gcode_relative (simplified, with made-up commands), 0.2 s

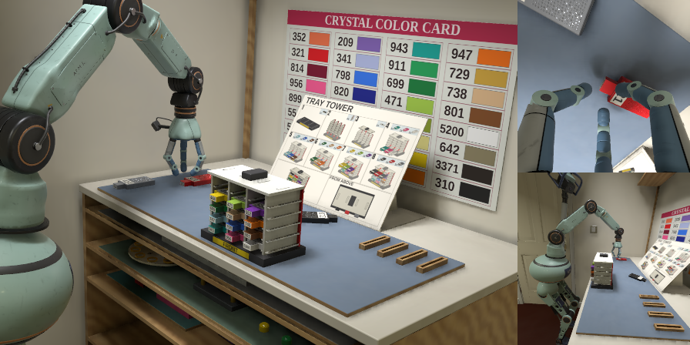R 514 197 57, 0 0 -100, 100 -1 0, 37, tips 0 -26 147, 23 13 147, -23 13 147. Base. Camera -471 -1240 527, 64 73 -26, 76 -65 5

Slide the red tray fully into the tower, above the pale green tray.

G91 G1 X2.2 Y2.8 Z-5.6 A-0.2 B0.0 C0.4 S36.7
